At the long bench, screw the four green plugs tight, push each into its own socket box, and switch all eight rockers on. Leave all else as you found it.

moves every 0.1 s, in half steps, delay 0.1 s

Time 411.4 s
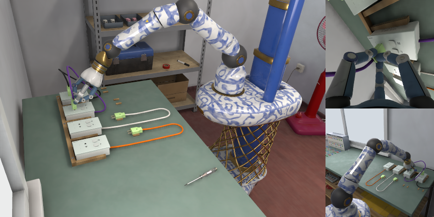C533 R420650495445576466577531444006t500485646i499500638m484508646e525565527

R497530497t500520488i491495493m527485482
R500530500
R498530499
hold
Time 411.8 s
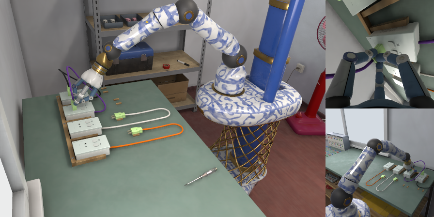C533 R420651495444576466577531444007t500486645i498500638m484508647e525565527

hold
R500514500
R501504498t500518490i490494492m526486483
R501502498t500506497i497498498m509495496
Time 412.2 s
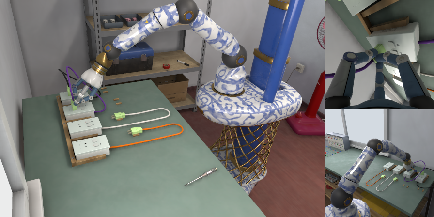C533 R420651495445576466577531444007t500486645i498500637m485509647e525565527

Rt500499500i501500500m499500500
Rt500498500i502501501m498500500
Rt500498500i503501501m498500500
Rt500498500i503502501m498500500
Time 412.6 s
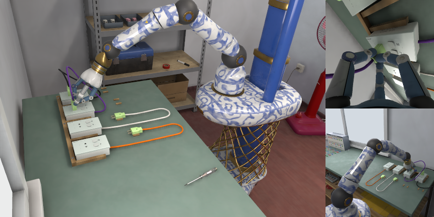C533 R420651495446577466577530444010t500483646i499500638m482510647e525566527

Rt500495500i509505503m495502500
Rt500491500i516509506m494504499
Rt500491501i517509507m496503500
R500498500t500496501i513507506m499501500
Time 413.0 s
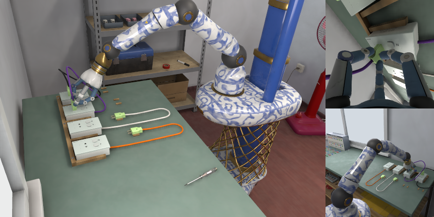C533 R420651495446577466578530445028t500475646i513508643m477513647e525566526

Ri508504503m501500500
Rt500501500i505502502
hold
Ri502501501
Ri501501500
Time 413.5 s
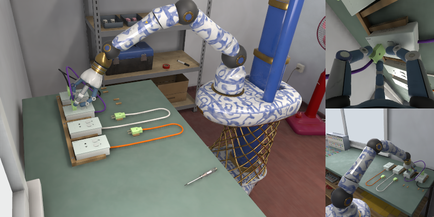C533 R420651495446577466578530445035t500474646i521512646m478513647e525566526

hold
Ri501501500
R502498501
R507486505
R514472509498502499500
R525456513492508497500
R535448514487518493500
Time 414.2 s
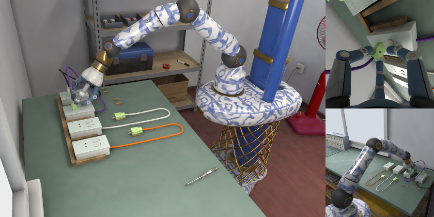C533 R422647496446577466577529443035t500474646i522513646m478513647e529561528

R543458511474538489500
R549478506460556482500
R550492503452566479500
R552494503448568478500
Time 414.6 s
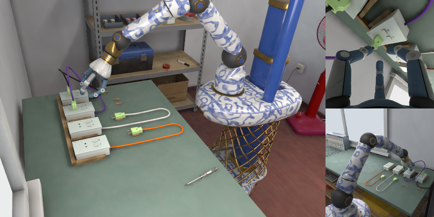C533 R431640498443574466557507418035t500474646i522513647m478513647e538552528

R552496501447568477500
R552498501445568476500e534470525
R553502500443568476500
R551502501442566478500
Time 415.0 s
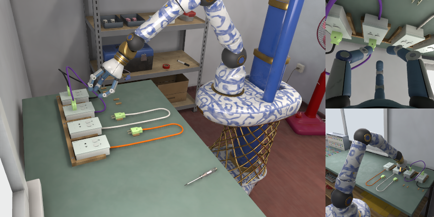C533 R442639499438571467510465407035t500474646i522513647m478513647e546546533

R552504501442566478500
R552506503440566477500
R552508501440564479500
R552510503438564478500
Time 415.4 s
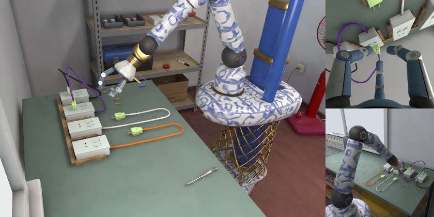C533 R453640499434567468462432437035t500474646i522513647m478513647e553542532

R550508503437564480500
R550512503435562479500
R550512503435560479500
R552514503435560479500
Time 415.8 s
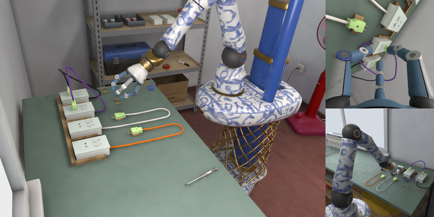C533 R463642500429563468437423487035t500474646i522513647m478513647e558541531

R552516501433560479500
R551520501435556481500e508498494
R537534502444546485500e490510481
R526550499456536487500
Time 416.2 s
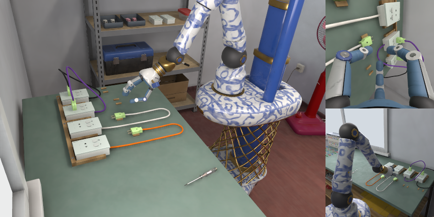C533 R474646500425559470436446555035t500474646i522513647m478513647e560540530

R510554497475520491500
R499548497491508497500
R496530499
hold
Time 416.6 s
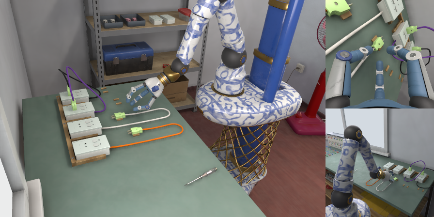C533 R476656500424558471442459571035t500474646i522513647m478513647e554544525

hold
hold
hold
hold
R489506496
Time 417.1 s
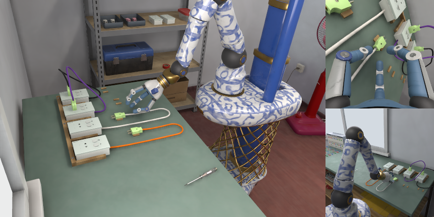C533 R476657500424558471442459570035t500474646i522513647m478513647e552545524

R475514491
R462522487
R458524485498498499500
R467522491
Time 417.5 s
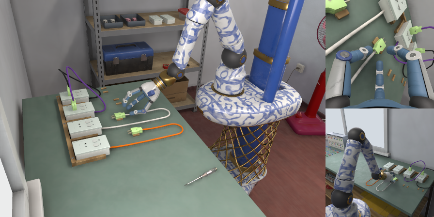C533 R470661498424558471442459570035t500474646i522513647m478513647e546550521

R482518496
R492514497
R496512499
R498508499
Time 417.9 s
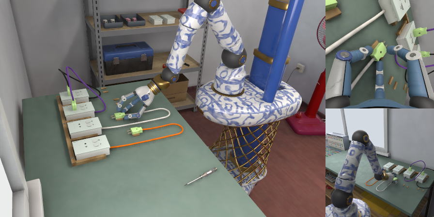C533 R467664496424558470441460570034t500475646i522513647m478513647e543552520

hold
R499506502502500501500
Rt500497502
Rt500496502m498499500
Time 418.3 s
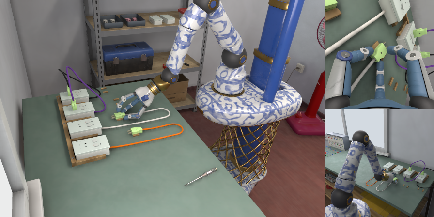C533 R467664496424557469442459570033t500477646i522513647m479513646e543553520

hold
R497504501t500495502m498498500
R497500501t500500501i498499500m501498500
R499502502t500503501i496497500m503497500
R501504503t500504500i494496500m506497500
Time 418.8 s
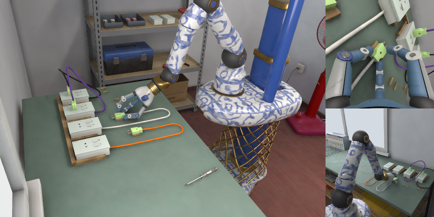C533 R466664496424557470442459570030t500477647i520512647m479511646e543552520

R504506501t500505500i496497500m504498500
R503506503t500499500i496498500m505497500
Ri495498500m499500500
R501504503i496498500m499500500
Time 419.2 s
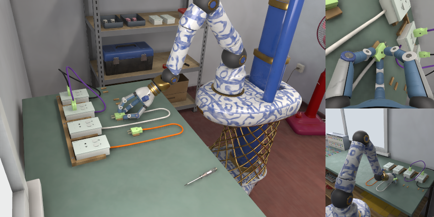C533 R467664496424557470442459570021t500481646i515509647m484510647e543553520

Ri495497500
Rt500501500i497498498m503498499
Rt500506498i492495495m510494496
Rt500510496i488493492m515491492
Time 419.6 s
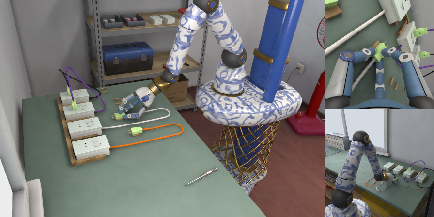C533 R467665496424557470442459570015t500482645i509505645m485510646e543553519

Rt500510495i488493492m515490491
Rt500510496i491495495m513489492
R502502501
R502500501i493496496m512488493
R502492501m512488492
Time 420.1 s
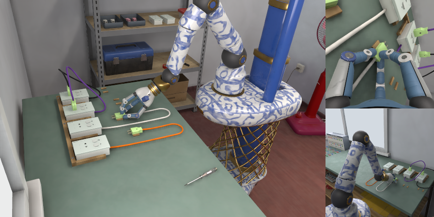C533 R467665497424557470442459570010t500484645i506503643m487510645e543553519

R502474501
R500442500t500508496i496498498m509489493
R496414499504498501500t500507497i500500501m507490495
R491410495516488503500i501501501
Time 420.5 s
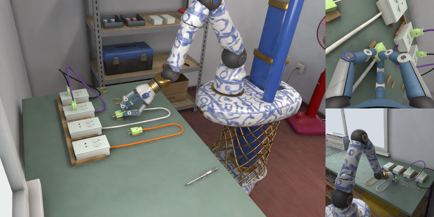C533 R467659497424557470442459570008t500484645i503502641m488510645e547549522

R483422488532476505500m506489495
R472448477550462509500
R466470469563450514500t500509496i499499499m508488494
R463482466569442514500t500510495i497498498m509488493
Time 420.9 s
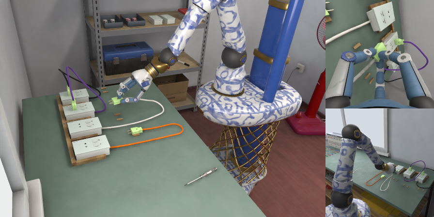C533 R463643493427562471432440543009t500483646i504503642m487509645e558542527

R463484468569440514500t500512494i496497497m511487492
R462486470567438513500
R464488468566438512500i497498498m511486492
R464490468564436512500i498498499
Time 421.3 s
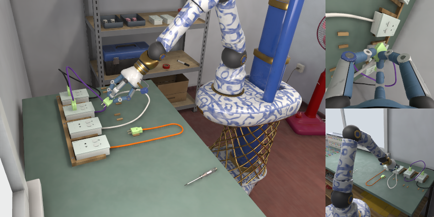C533 R455640486433569472434428478008t500483646i503502641m487508645e554544526

R463488466561434513500
R460490469559432512500
R463492468560432510500
R463496468558430510500i499499500m511485492
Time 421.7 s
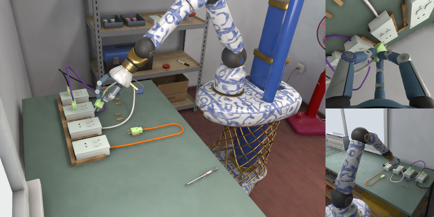C533 R449638480439575475460443428008t500483646i503501642m487508646e545547532

R464496464555428511500
R463498466554426510500
R465500467552424508500
R463504466550422507500i501500500m511485491
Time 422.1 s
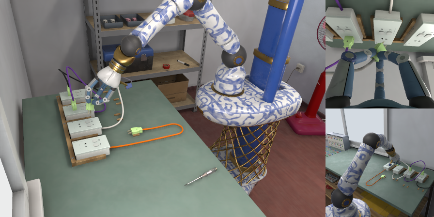C533 R441638473447582478515483402008t500483646i503501642m486508646e529558537

R463504468548422508500
R466506469546426508500
R469510472540434506500i494497495m511487491
R479512482526456505500
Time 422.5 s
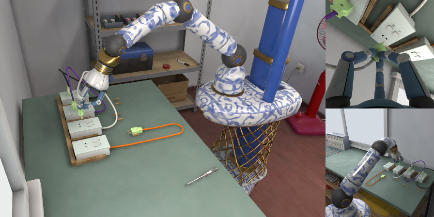C533 R433639466455587481563516424008t500483646i504501642m486508646e519572533

R489512490513476505500i497499498m511486491
R497504497505490504500t500513493i499500500
Rt500508496i504503504m507490495
R500500500t500507497i500500501m511494495
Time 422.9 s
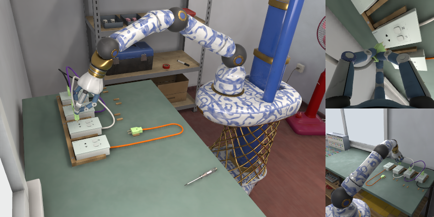C533 R431641465457588482574524438007t500483645i502501640m486508646e517575531

R500500500500500500500
Rt500504499i501501501m507496497
Rt500506498i499500500m507493496
Rt500508497i497499499m509492495
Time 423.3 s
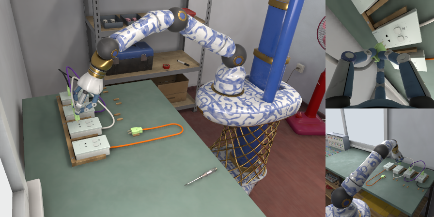C533 R431641465457588481575524438009t500483646i504502643m488510646e517575531

Rt500509496i496498497m510491494
Ri496498498
hold
hold
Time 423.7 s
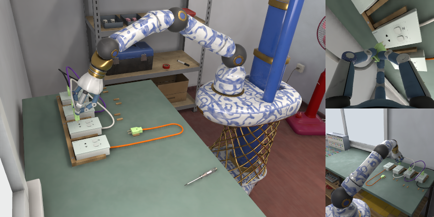C533 R431641465457588481575523438008t500483646i503502642m488510646e517575531

R504506499497502501500
R508512501495506502500
R508516503495508502500
R507518505495508502500
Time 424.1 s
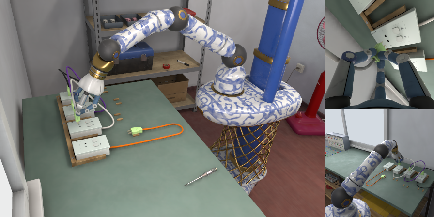C533 R432643464455587481573523435008t500483646i503502642m488510646e518573532

R505516504497506501500
R501512503
hold
hold
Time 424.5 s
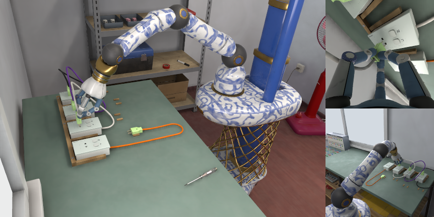C533 R433646465454587481570522432008t500483646i503502642m488510646e518573532

R502500501
hold
hold
hold
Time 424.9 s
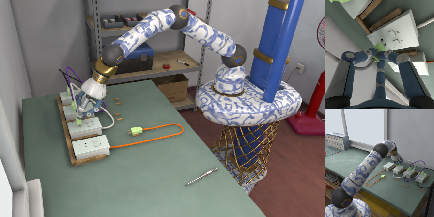C533 R433646465454587481570522432008t500483646i503502642m488510646e518573532

R500502500
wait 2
R499502502t500510496i495497497m513490493
R499500504t500512495i493496496m515489492
R498500506t500512494i493496495m515489491
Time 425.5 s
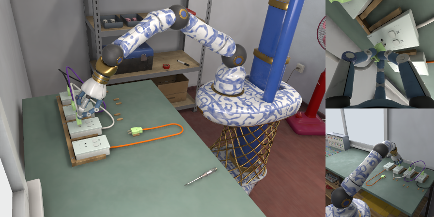C533 R433646465454587481570522432007t500484646i503501642m488510646e518573533

R498502506t500510495i495497496m513490492
R498502506t500508496i498499498m511491493
R496502505
R497504501t500509496i497498498m513490493
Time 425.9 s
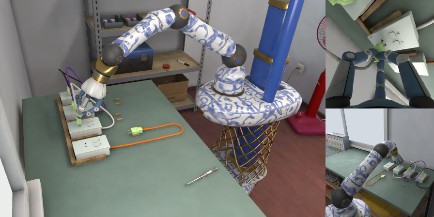C533 R433646466454587481570522432007t500484646i502501642m487510646e518573533

R501508498t500511495i495497497m514489491
R501508496t500512494i494496496m516488490
R501508498m516489490
hold
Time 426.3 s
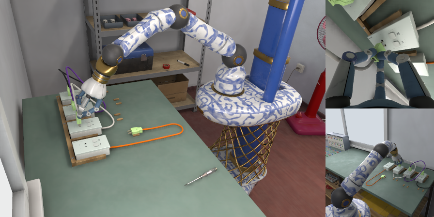C533 R433647466454586481570522432007t500484646i502501642m487509646e518573533

Ri495497497
hold
R497502501500494500500
R497498501500488500500
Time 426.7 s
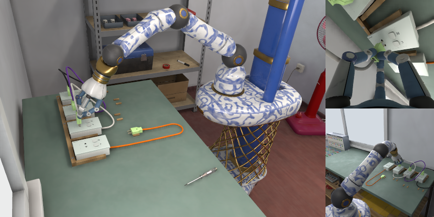C533 R433647466454586481570522432007t500484646i502501642m487509646e518572533

R500496500
R503498497
Rt500508496i498500499m511491493
R502500501t500508497
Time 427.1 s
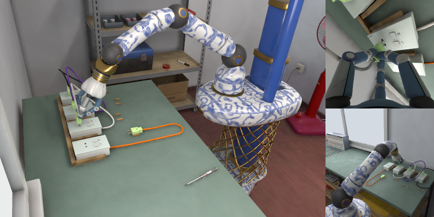C533 R433646466455586478574522436007t500484646i503501642m488510646e518573535

R499502504
R498502506i497498498m510490494
R498502506
R498502506t500510495i495497497m512489493
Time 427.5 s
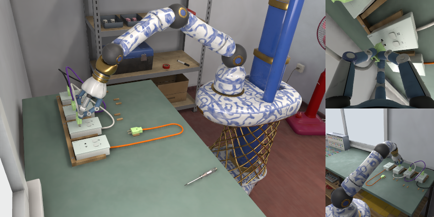C533 R433646466455586478574522436007t500484646i503502642m488511646e518572535

R499506502t500509496i496498498m510490494
R501508496t500510495i495497497m512489493
R501508496t500511494i494497496m514489491
Rt500513494i493496495m516488490
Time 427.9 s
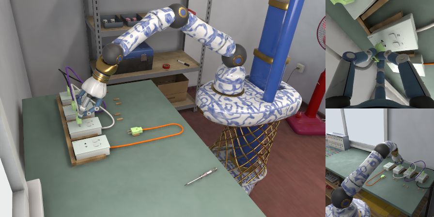C533 R433647467454586478573522436007t500484646i502501642m487510646e518572535

hold
hold
R498502499
R498498499
R501498496
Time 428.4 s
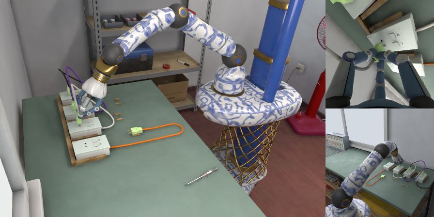C533 R433647466454586478573522436006t500484646i502501642m487510646e518572535

R506498496
Rt500508497i498498499m511490494
R502500501
R499502502t500509496
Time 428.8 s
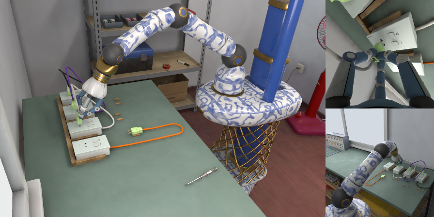C533 R433646466455586478573522436007t500484646i502501642m488510646e518572535

R499502504i497499498m510490494
R498502506
R498502506t500511495i495497497m513489492
R499506502t500512494i494496496m515488491
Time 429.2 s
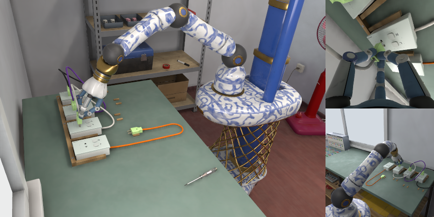C533 R433647466455586478574522436007t500484647i502501642m488510647e518572535

R501508498t500514494i492496495m517487490
R501508498
R498508499
Rt500513493i493496495
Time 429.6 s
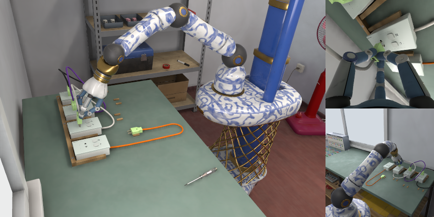C533 R434647466454586478573522436006t500484647i501500642m487510647e518572535

hold
hold
R498506499
R498502499
R499496497501502496500
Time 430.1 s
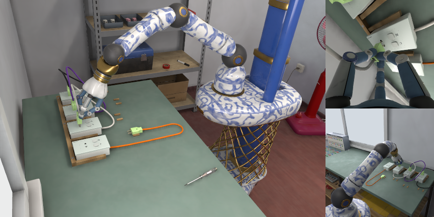C533 R433647466454586478573522436006t500484646i501501642m487510647e518572535

R501490498501504496500
R501486498501504498500t500511495i495497497m514488491
R501486498500504500500t500509496i497498498m511489493
hold
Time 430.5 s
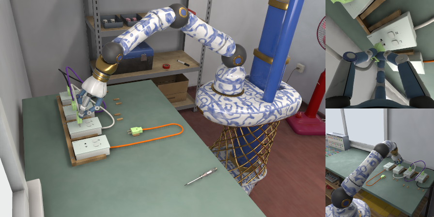C533 R434645466455587479573521435006t500484646i501501642m489510647e518572534

hold
Rm510489493
hold
R500500500501500498500
R496502499499496491500
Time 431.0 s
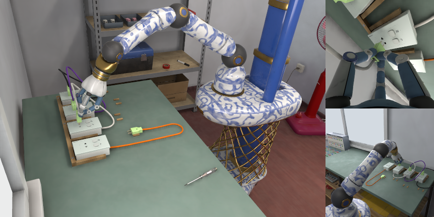C533 R434644466455587479572521434006t500484647i501501642m488510647e518572534

R492506499497492484500
R491510501498494487500
R497510503m512490493
hold
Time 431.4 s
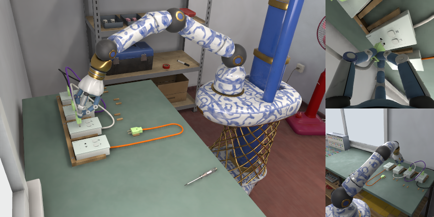C533 R432646466464590477576514436006t500484647i501501642m488510647e515577534

hold
hold
R499498502500496500500
R499498502500494500500
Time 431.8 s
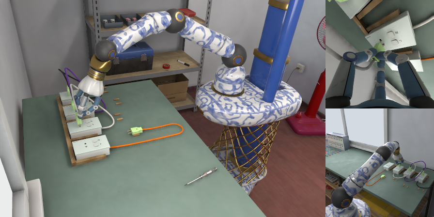C533 R433646466463590477576514436006t500484647i502501642m489511647e515577534

hold
R500502500
R499502502
R499500504
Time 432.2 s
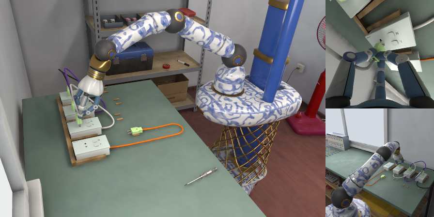C533 R433646466464590476577514438006t500484647i502501642m489511647e515577535

R498500506
R498502506
R499504502
R501506498
